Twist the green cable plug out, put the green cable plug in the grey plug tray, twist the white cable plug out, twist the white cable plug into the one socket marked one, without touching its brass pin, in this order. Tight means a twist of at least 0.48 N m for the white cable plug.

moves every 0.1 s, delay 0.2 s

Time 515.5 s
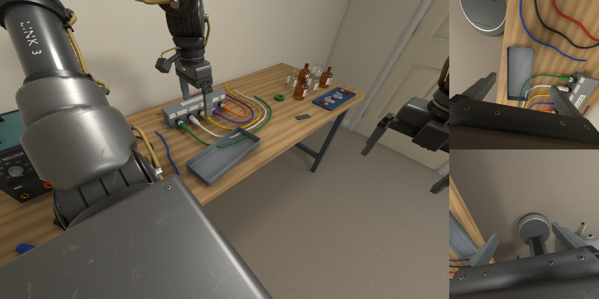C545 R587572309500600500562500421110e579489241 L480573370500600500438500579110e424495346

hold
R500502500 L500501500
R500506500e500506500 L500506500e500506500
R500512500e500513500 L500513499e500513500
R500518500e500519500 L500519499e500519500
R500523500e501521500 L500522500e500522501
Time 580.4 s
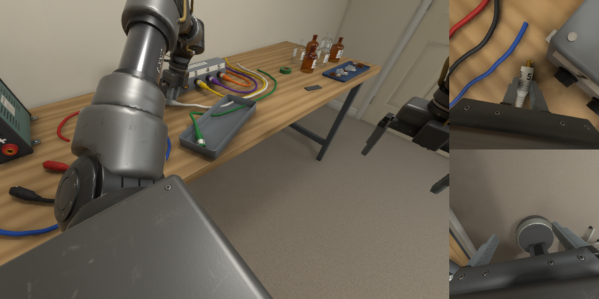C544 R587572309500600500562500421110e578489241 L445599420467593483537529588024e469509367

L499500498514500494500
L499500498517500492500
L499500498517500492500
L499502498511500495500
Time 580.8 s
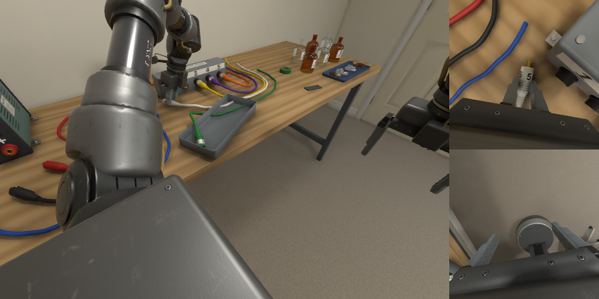C545 R587572309500600500562500421110e578489241 L445599420472596497538514591024e455501361

L499505498
L498506498
L498507498
L497508496
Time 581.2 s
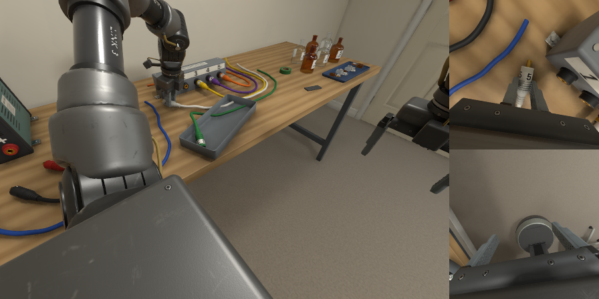C544 R587572309500600500562500421110e578489242 L445599420477597511539499592024e447498358

L497509495
L496510494
L496512493
L495513492
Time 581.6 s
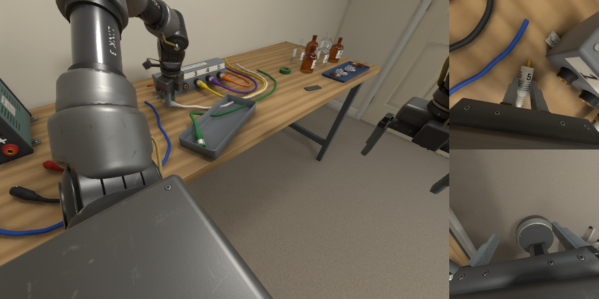C544 R587572309500600500562500421110e578489242 L445599419478597513539497592024e446498358

L495513491
L496510492
L497505496
L498504497
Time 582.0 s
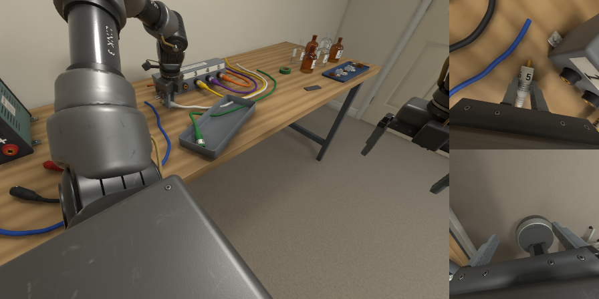C544 R587572309500600500562500421110e578489242 L444600418478597513539497592024e445498358

hold
hold
L496507496
L495510495
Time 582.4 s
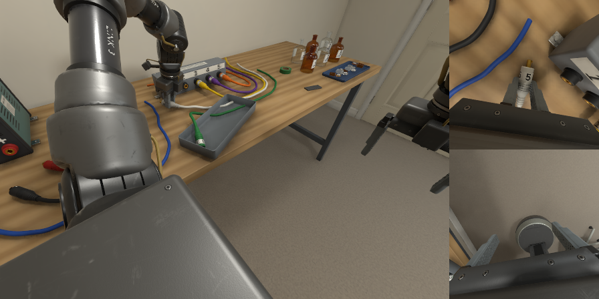C544 R587572309500600500562500421110e578489241 L445600418478597511539498592024e445498358

L495511494
L495512493
L494513492
L494513492
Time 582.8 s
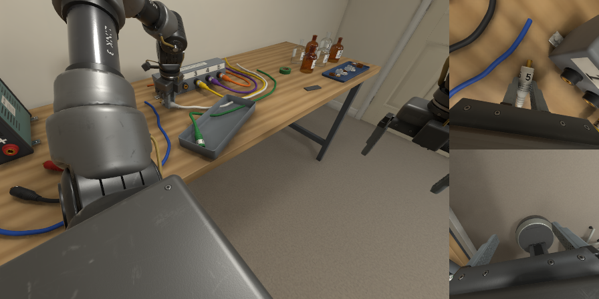C544 R587572309500600500562500421110e578489242 L444600418478597513539496592024e444498358

L495509493
L496504494
L497503497
hold
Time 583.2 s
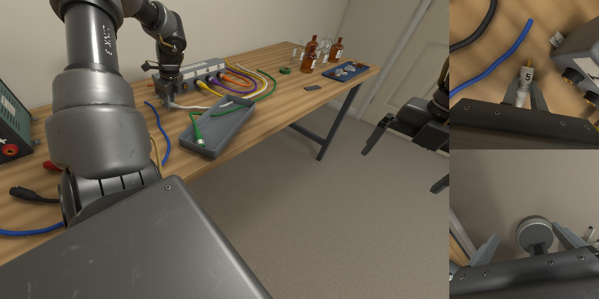C544 R587572309500600500562500421110e578489242 L444600417478597512539497592024e444497357

hold
L501498500503505498500
L504493503508511496500
L508489507510514494500
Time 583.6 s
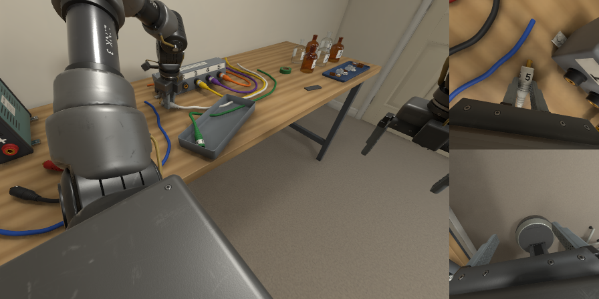C544 R587572309500600500562500421110e578489241 L444600417478597511539498592024e443497356

L512489509510515494500e481492487
L514491511510516493500e481496489
L514493512510515492500
L512495512509515492500
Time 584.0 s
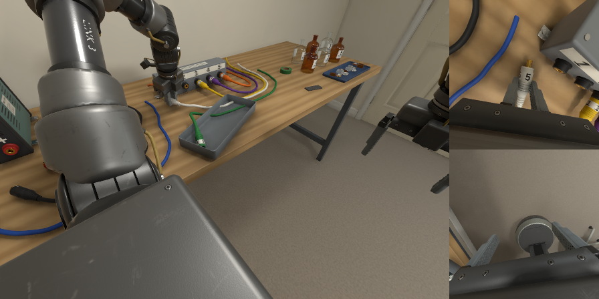C544 R587572309500600500562500421110e579489241 L449596420490595529557482580024e435494351

L509496510508514492500
L507497508508514491500
L505498505507514491500
L503498503504509494500
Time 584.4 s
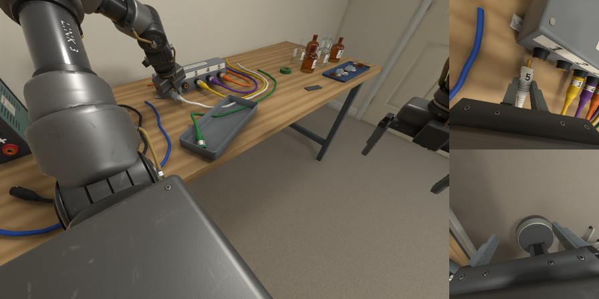C545 R587572309500600500562500421110e578489241 L453594424508591540569465564024e424497347

hold
hold
hold
hold
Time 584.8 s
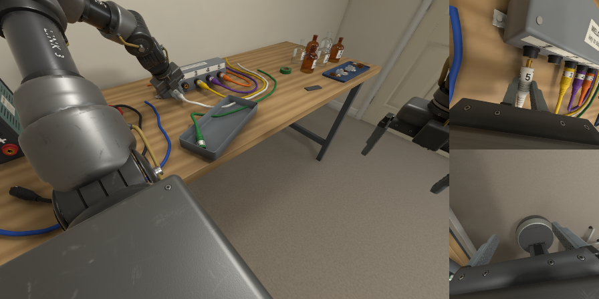C545 R587572309500600500562500421110e578489241 L454594426519588544572457554024e419499346

hold
L499500499
L498499498
hold
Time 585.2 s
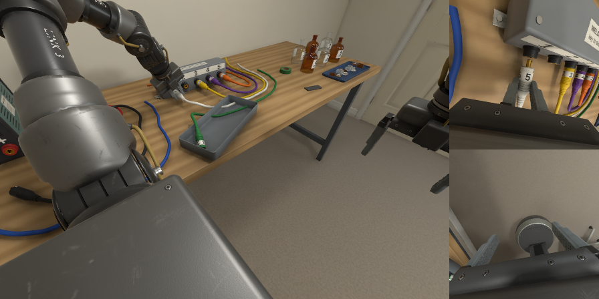C545 R587572309500600500562500421110e578489241 L454594426519588544572458554024e419499346

L499499499
hold
hold
L501500501503500498500
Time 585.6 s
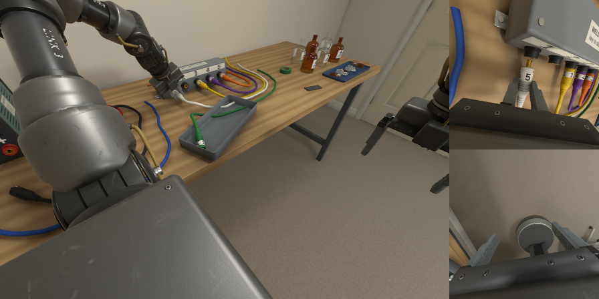C545 R587572309500600500562500421110e578489241 L454594426519588544572458554024e419499346

L502500502505499497500
L501500501505500495500
L500499501506500493500
L500499501507500491500
